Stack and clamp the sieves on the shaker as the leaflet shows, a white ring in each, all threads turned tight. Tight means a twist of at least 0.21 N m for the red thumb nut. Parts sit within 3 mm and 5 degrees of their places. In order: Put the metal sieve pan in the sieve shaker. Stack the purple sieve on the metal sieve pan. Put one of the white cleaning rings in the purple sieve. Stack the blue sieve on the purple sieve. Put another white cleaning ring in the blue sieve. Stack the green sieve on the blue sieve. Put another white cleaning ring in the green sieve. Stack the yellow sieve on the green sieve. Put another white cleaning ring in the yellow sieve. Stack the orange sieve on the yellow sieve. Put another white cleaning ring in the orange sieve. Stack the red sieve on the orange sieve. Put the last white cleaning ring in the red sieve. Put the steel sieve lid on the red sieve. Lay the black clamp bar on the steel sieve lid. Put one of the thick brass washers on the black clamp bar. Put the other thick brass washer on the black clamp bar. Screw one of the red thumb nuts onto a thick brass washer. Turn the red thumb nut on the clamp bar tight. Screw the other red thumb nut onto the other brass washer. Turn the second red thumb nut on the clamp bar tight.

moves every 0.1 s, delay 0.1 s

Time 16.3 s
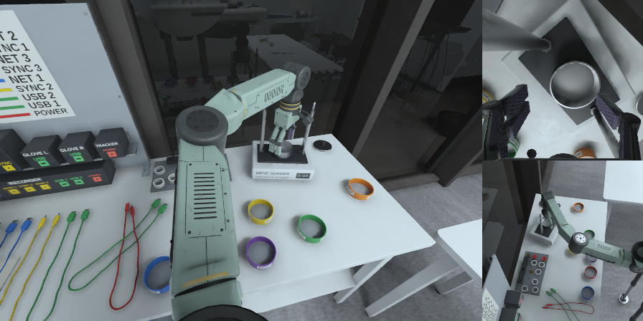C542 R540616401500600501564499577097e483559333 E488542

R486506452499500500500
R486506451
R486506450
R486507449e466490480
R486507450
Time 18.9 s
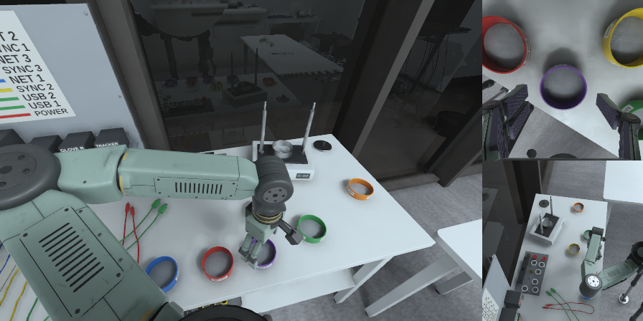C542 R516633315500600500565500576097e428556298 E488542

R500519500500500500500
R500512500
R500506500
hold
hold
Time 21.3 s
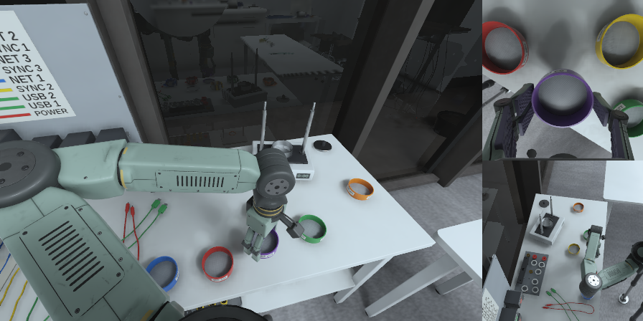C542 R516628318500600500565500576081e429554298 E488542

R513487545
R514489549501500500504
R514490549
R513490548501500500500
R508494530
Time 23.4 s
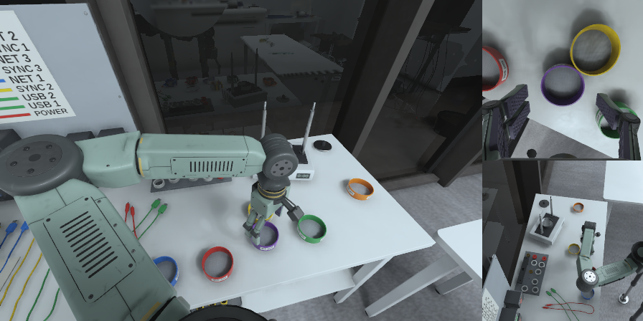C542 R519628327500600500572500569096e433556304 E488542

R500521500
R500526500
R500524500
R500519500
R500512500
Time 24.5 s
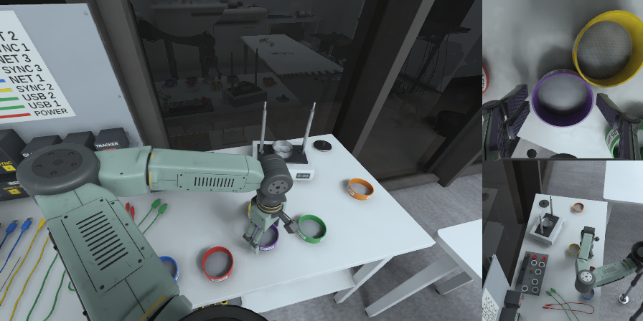C542 R519641328500600500572500569096e433562307 E488542

hold
hold
hold
hold
R500500500500500500494
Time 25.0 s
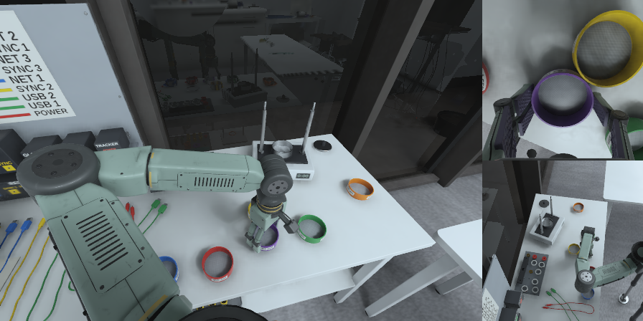C542 R519641328500600500572500569081e433562307 E488542

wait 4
R500491500
R500482500
R500475500
R500472502
R502475510
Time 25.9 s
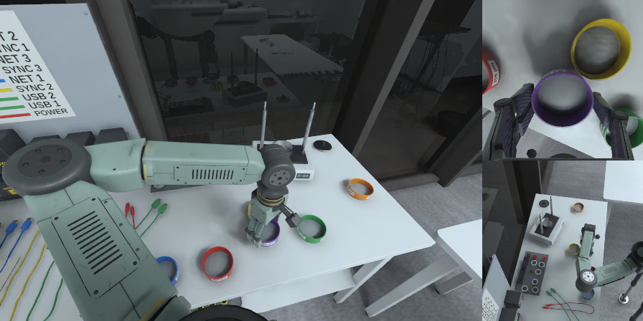C542 R519633328500600500572500569081e433558305 E488542

R506480520
R510485533500499500500
R512488543500498500500
R513489549501498500500
R514490549501498500500
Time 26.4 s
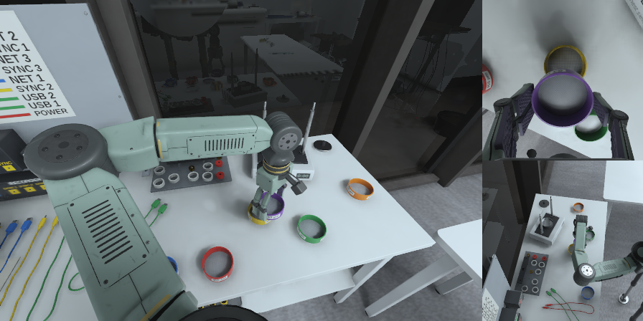C542 R524623344500600499571501571081e439555310 E488542

R514489550501498500500
R514489550501498500500
R514490550501498500500
R514490551502498500500
R514490550502498501500
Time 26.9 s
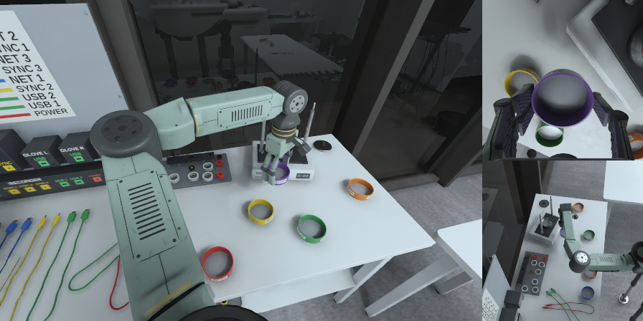C542 R531617371500600499568501573081e454556321 E488542

R515490551501498500500
R514492550501498500500
R513493550
R512495543502499500500
R510498534502498501500
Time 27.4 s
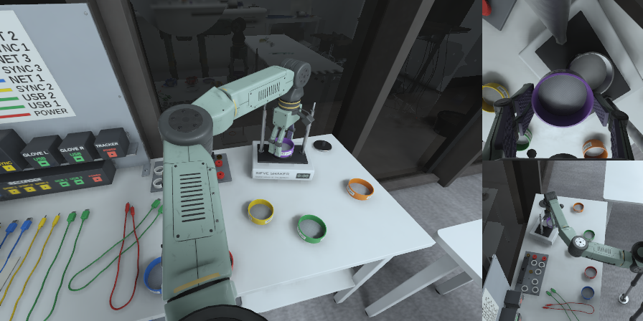C542 R539612399500600498566501575081e477558331 E488542

R506499524
R504500516
R502500508501500500500
R501500505
hold
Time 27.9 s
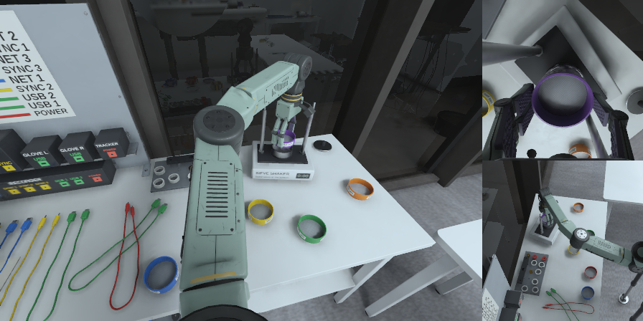C542 R542612408500600500565500576081e491560334 E488542

hold
hold
hold
R500507500
R500513500
R500514500
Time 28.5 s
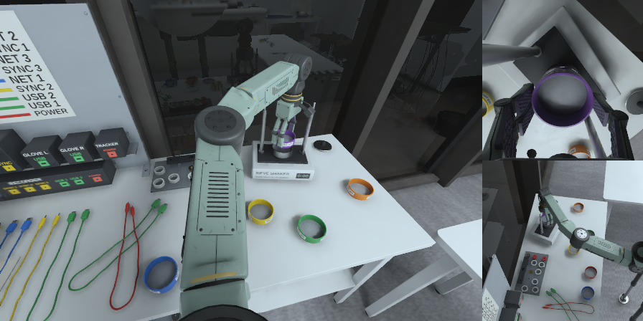C542 R542613409500600500565500576081e491561335 E488542

R500510500
R500507500
R500506500
R500504500
hold
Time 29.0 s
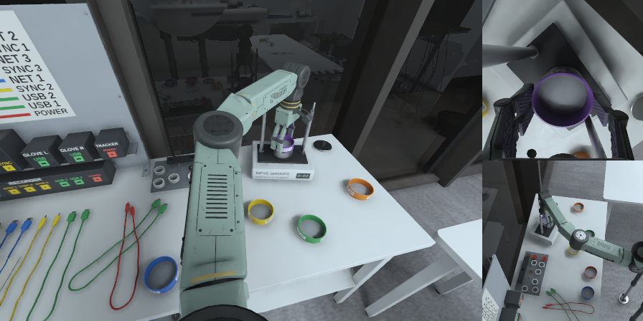C542 R542618409500600500565500576081e490563335 E488542

hold
R500501500500500500513
hold
hold
hold
hold
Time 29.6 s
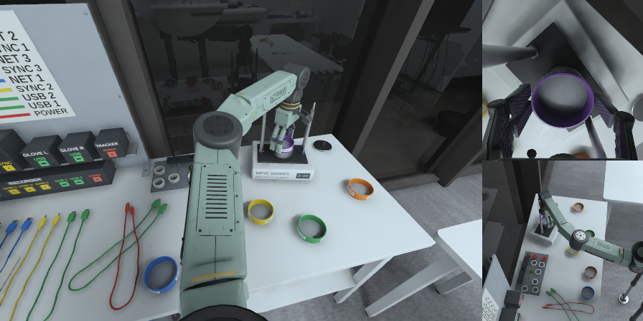C542 R542619409500600500565500576093e490563335 E488542

hold
R500495500
R500487500
R500482499
R499481496
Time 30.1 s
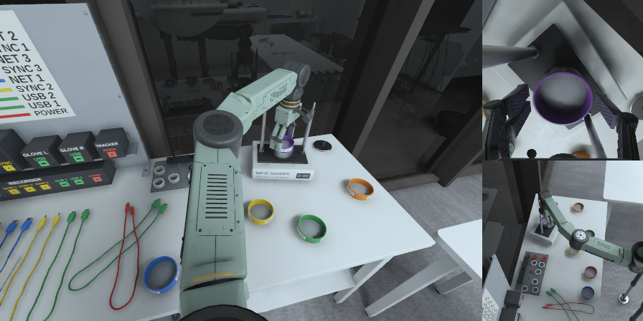C542 R542616409500600500565500576094e490562335 E488542

R496483488
R491489476
R484495469500500500460
R478499468500500500460
R468503473499500500460
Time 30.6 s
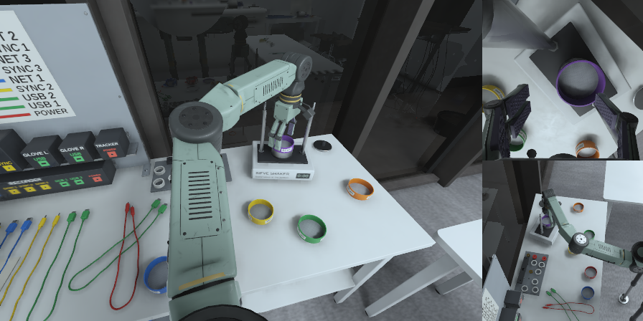C542 R538609400500600501565500576092e479556332 E488542

R459506482499499500461
R452509490
R449510497499499499500
R448510501499498500500
R449509503
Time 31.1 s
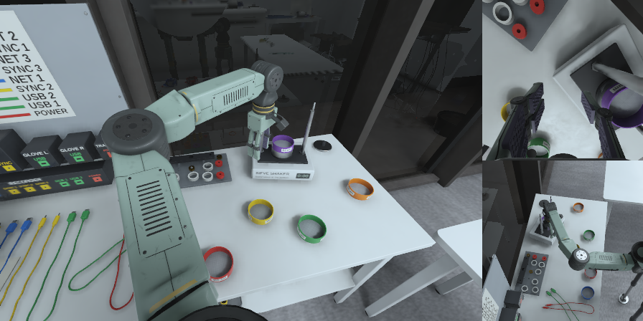C542 R515613391500600501564499577051e455556322 E488542

R449509504499499500500
R449510504499498500500
R449510503
R449509503500498500500
R450509504
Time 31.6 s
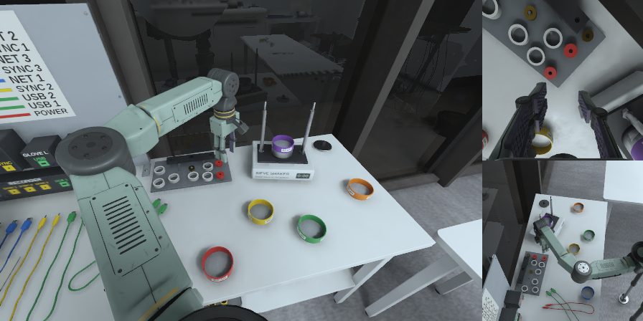C542 R486618392500600500561500579047e442560314 E488542

R448510504500498501500
R449510504
R450509504500499500500
R450509504500498500500
R448510504
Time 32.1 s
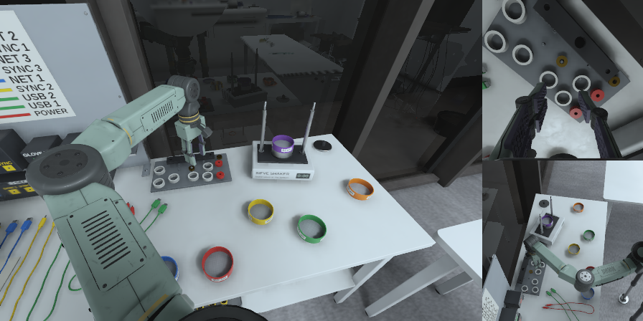C542 R459623395500600500559500581047e434564308 E488542

R449509504
R449509503500499501500
R453509503500498501500
R463507503
R473505502
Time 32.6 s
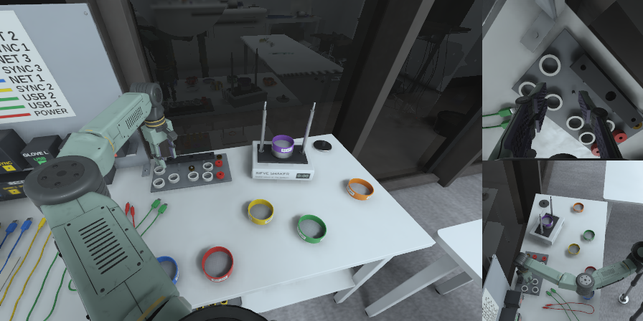C542 R431628397500600499557500582047e432568307 E488542

R482503502
R490502501
R494501501
hold
hold
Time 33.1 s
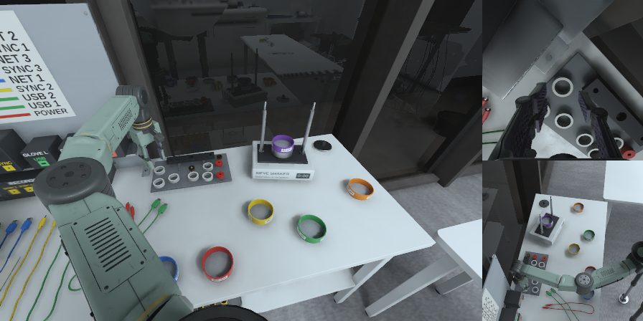C542 R421630397500600500557500582047e433570308 E488542

R500500500
hold
hold
R502508499
R503516499
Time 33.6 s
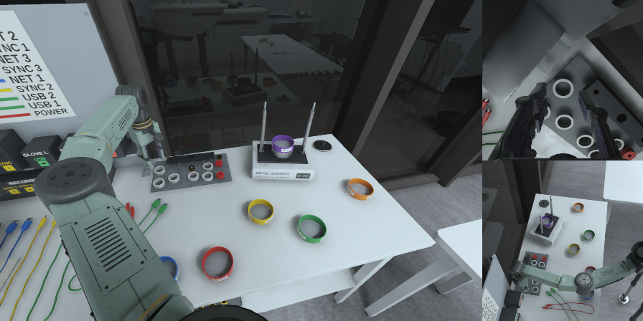C542 R421630397500600500557500582047e433570308 E488542

R502521499
R500520499
R500516499
R500510500
R500505500
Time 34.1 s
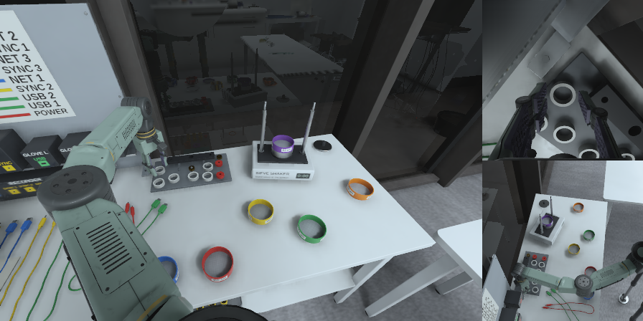C542 R422639397500600500557501582047e432575307 E488542

hold
R500500500501499500483
hold
R500500500500500500500
hold
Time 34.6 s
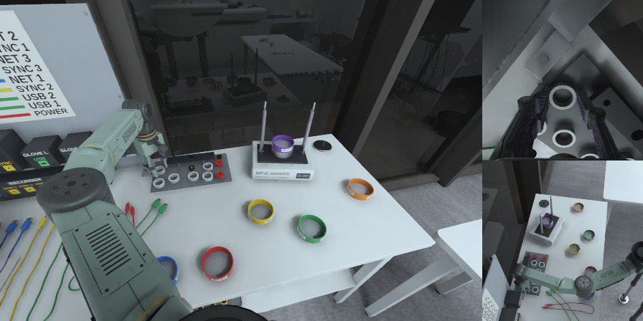C542 R421641397500600500556500583040e431575307 E488542

R500500500
hold
R500500500500500500491
hold
hold
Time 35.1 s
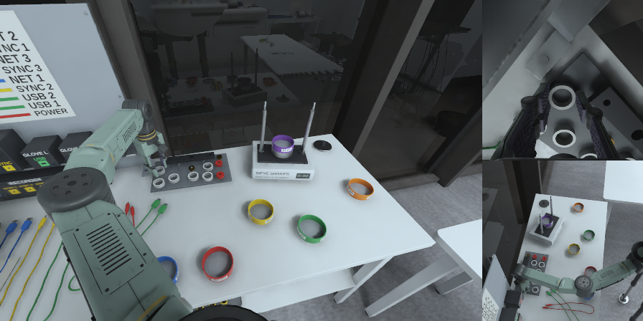C542 R422641397500600500556500583038e431575307 E488542

hold
hold
R500492500
R500484500
R500477500
R502475500
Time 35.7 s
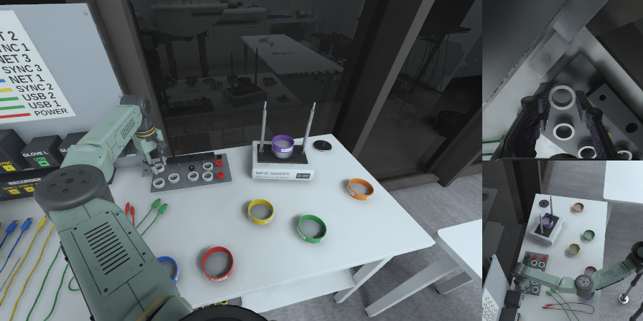C542 R422636397500600500556500583037e431573307 E488542

R513477499
R525483498
R538487498500501500500
R547490497
R552490496499501499500
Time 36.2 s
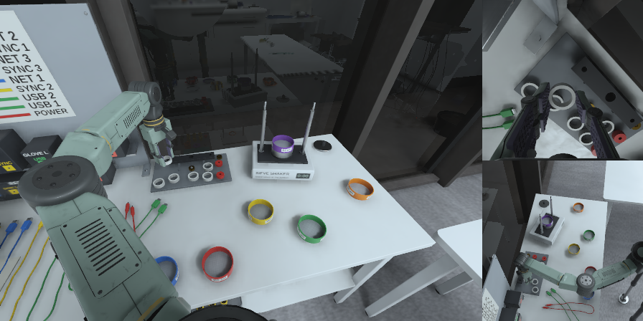C542 R435626396499600501557500582037e431567305 E488542

R552490496499502499500
R552491497
R552491497500501499500
R551491497500501499500
R552491497
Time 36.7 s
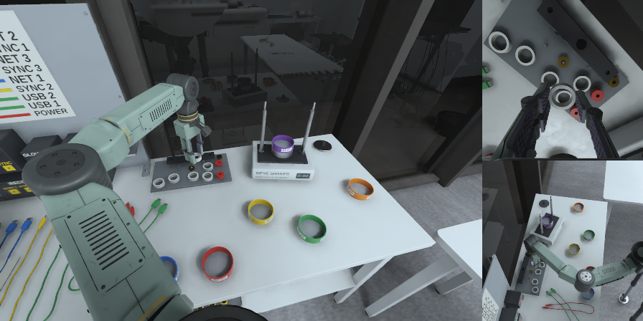C542 R463621394500600500559500581037e434563308 E488542

R553491497500502500500
R552491496
R553491496
R551491497499501499500
R552491497499502499500
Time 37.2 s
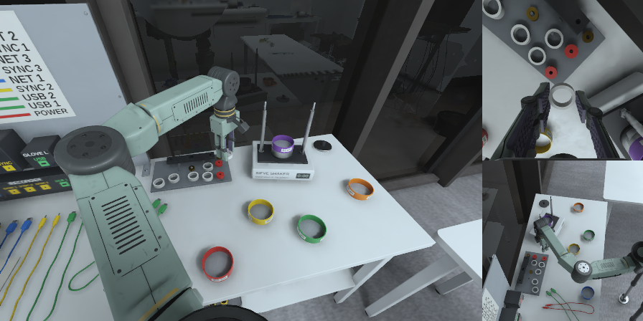C542 R492616392500600500560500580037e443559315 E488542

R551491497500502500500
R552490496
R553490497500501499500
R552491501500501499500
R549492507500501500500
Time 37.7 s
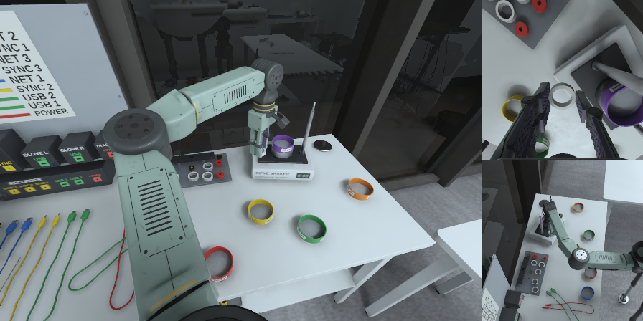C542 R521610391500600500563500578037e458556324 E488542

R543493516501502500500
R537493525
R525496531
R514498532
R506500524501501500500
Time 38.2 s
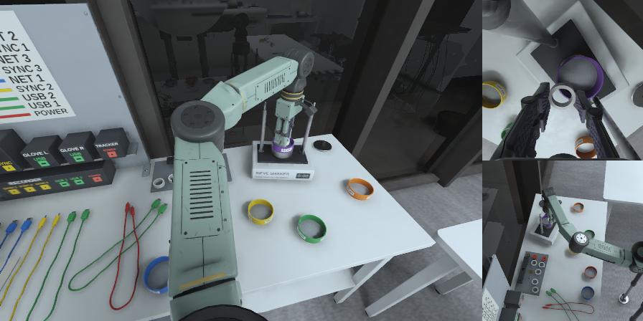C542 R541607402500600499564500577037e482556332 E488542

R502500516
R499500509
R499500505
hold
hold
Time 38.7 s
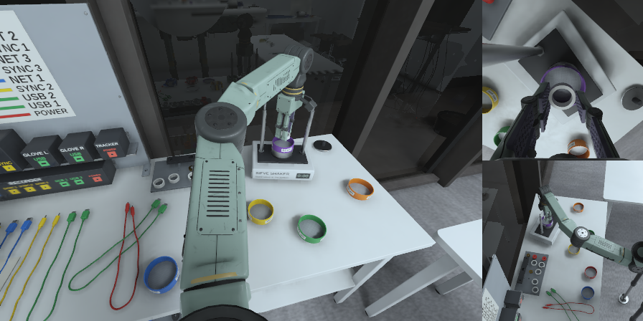C542 R542607409500600500565500576037e492558334 E488542

hold
R500507502
R500515503
R501516502
R500513500
R500512500
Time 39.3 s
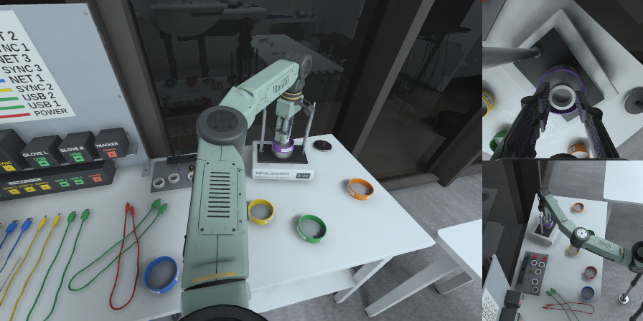C542 R542612409500600500565500576037e492560334 E488542

R500512500
R500509500
R500507500
R500504500
hold
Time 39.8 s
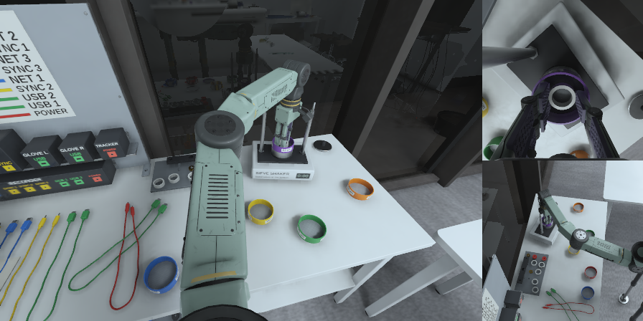C542 R542617409500600500565500576037e491563335 E488542

hold
R500500500500500500510
R500500500500500500504
hold
hold
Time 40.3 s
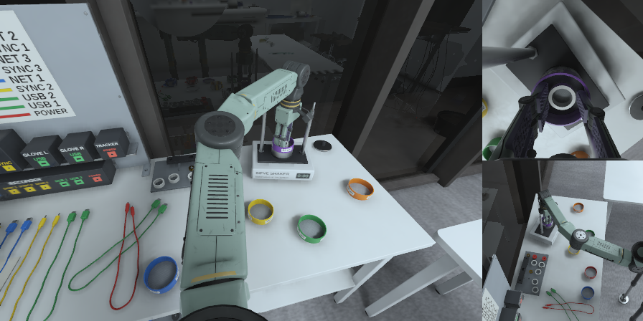C542 R542618409500600500565500576042e491563335 E488542

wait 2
R500491500
R500482499500500500540
R498480497500500500540
R494482494500500500540
R486490485500500500540
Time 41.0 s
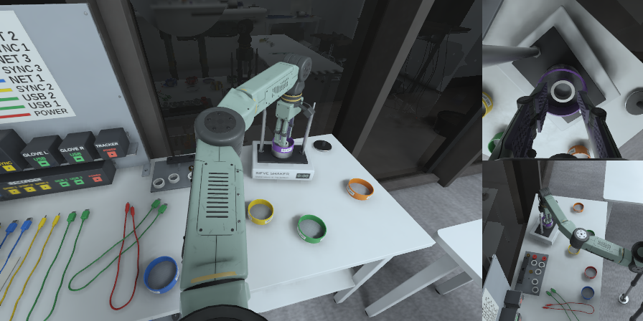C542 R542611409500600500565500576048e491560334 E488542

R478497474500500500540
R470503465
R465507459e442491480
R465508458
R464508458
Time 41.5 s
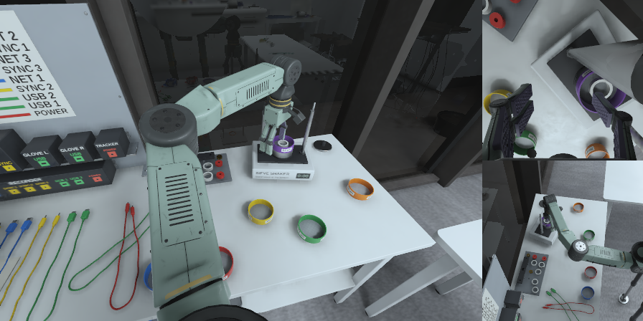C542 R529610394500600501565499576091e467556328 E488542

R465508457
R465508458
R465508458498500500500
R464508458
R465508459
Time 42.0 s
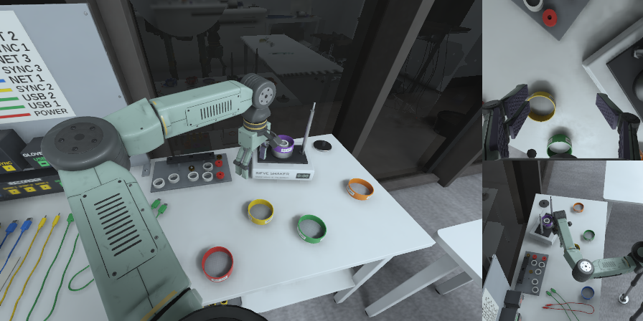C542 R509615370500600501565499576096e441554311 E488542

R464509457
R466508458
R465508458
R465508459
R464508458
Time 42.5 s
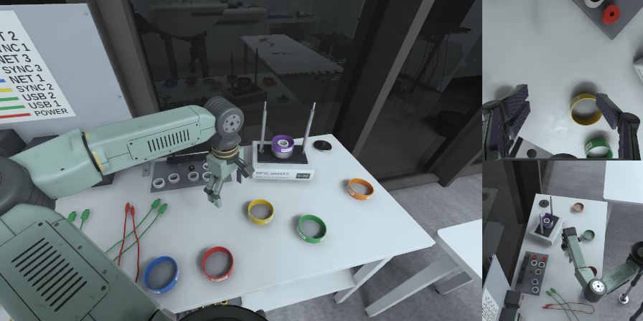C542 R490619348500600501565499576096e422555288 E488542

R465508458
R465508458
R465508458
R465508459
R464508458
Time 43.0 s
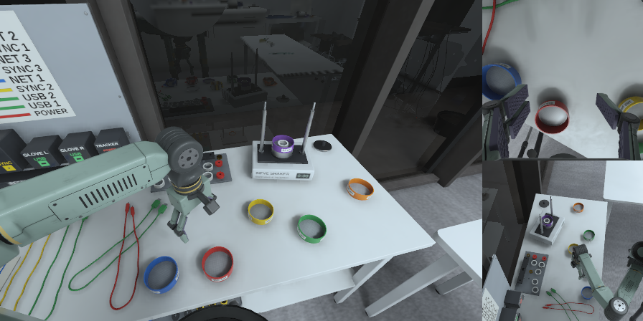C542 R471623325500600501565499576096e411559257 E488542

R466508459
R470507464
R475506471
R482504479
R489502487
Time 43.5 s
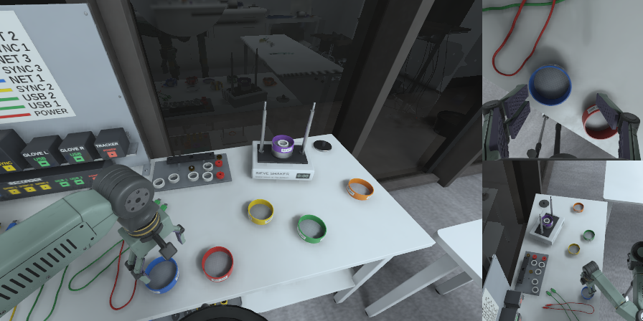C542 R454627304500600501565499576096e412565223 E488542

R494501493
R497501497
R498501499
hold
hold
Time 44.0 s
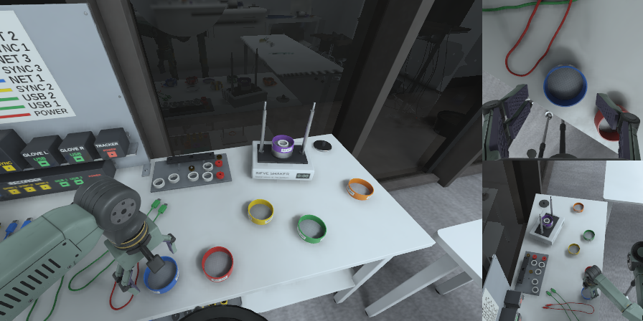C542 R450628300500600500565500576096e414566217 E488542

hold
R502510501
R503521502
R503525502
R502524502
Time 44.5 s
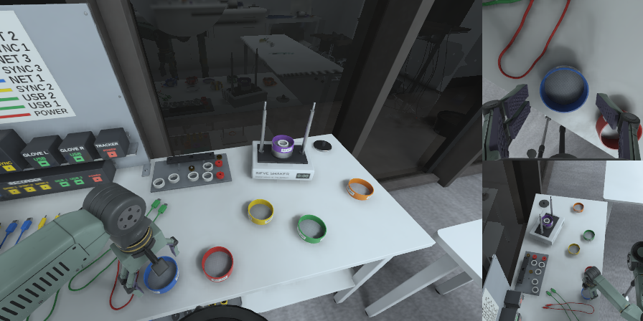C542 R451634301500600500565500576096e413568218 E488542

R501518501
R500512500
R500506500
hold
hold
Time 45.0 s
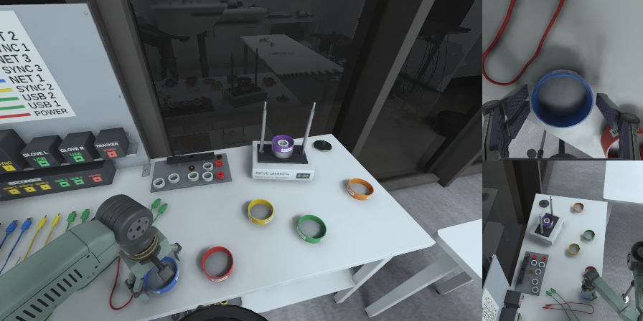C542 R451642301500600500565500576096e412572220 E488542

R500500499500500500480
hold
hold
hold
hold
hold
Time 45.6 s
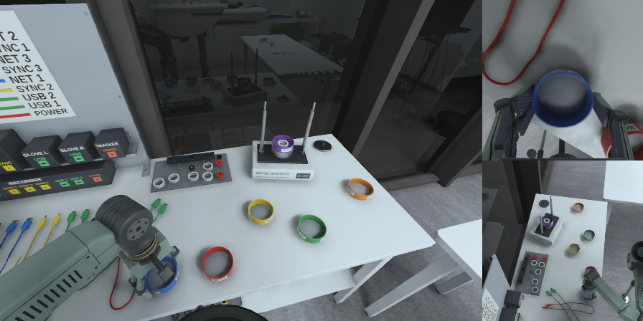C542 R451642301500600500565500576080e412572220 E488542

hold
R500500500500500500494
hold
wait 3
R500491500
R500482500
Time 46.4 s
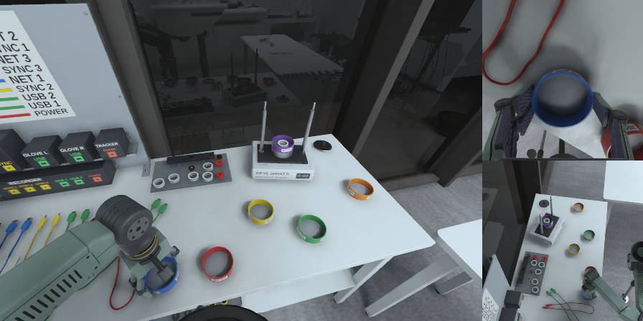C542 R451642301500600500565500576080e412572220 E488542

R500474501
R501472502
R507476507
R515481514
R525486524
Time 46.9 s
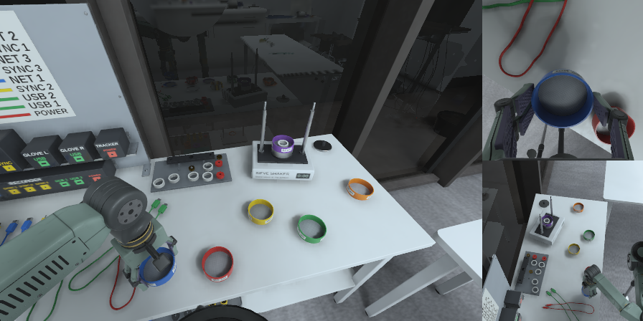C542 R452629302500600500565500576080e413566221 E488542

R533489532
R536490536
R536490536
R537491536
R538491536
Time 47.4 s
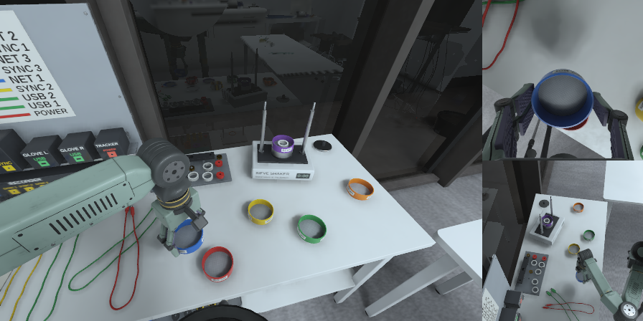C542 R470622319499600499565501576080e411558251 E488542

R538491537
R537491536
R537490536
R536490535
R538490537
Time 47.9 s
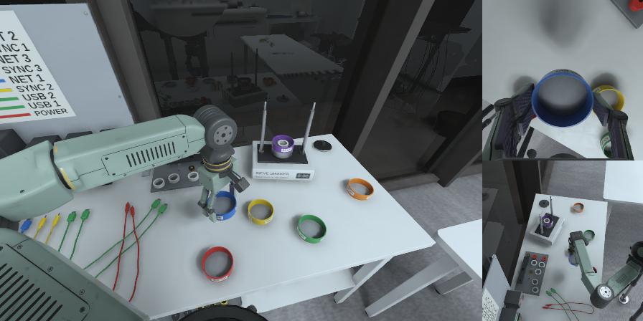C542 R490617339500600499565501576080e420552283 E488542

R538491537
R537491536
R537490536
R536490536
R535491537
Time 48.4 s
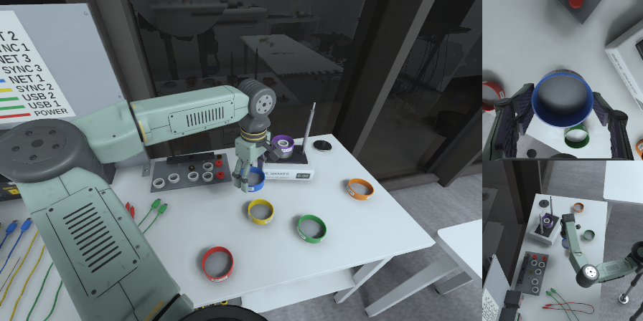C542 R512612359500600499565501576080e438550307 E488542

R535492539
R533492541
R529494542
R527495545
R523496547
